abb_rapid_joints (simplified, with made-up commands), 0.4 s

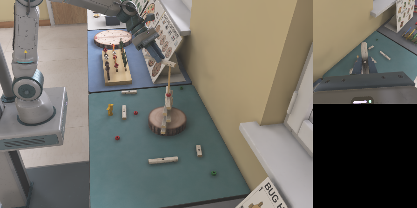R joints -3 7 3 106 -49 44 -103, 598 -62 351, 53 -47 -70, -66 -75 1, 18. Torso joints 410. Camera 384 -1112 910, 15 79 -59, 98 -18 2
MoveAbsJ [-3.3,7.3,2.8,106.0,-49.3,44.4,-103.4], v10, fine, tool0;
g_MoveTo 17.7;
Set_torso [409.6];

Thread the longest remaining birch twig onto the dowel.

MoveAbsJ [-3.1,12.4,2.9,99.8,-48.7,45.0,-104.6], v100, fine, tool0;
g_MoveTo 12.2;
